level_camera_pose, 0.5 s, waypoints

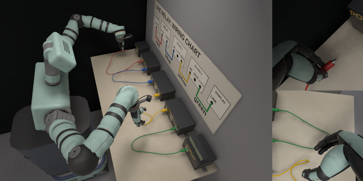R 32 732 454, 44 72 53, -16 65 -75, 46, tips 13 10 104, 17 69 105, 4 69 105. L -116 849 1149, 12 96 -25, 29 -27 -92, 6, tips 12 -28 105, 17 -47 106, 3 -46 105. Base. Camera 926, -1 76 65, 100 1 0
R508683363544572553484565425046t500500500i500500500m500500500 L471712537512596475529473408006t500500500i500500500m500500500 B500500500

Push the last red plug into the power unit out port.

R508683363544572553484565425047t500499500i500500499 L476722539513596476528473408000t503483494i499512495m500504498
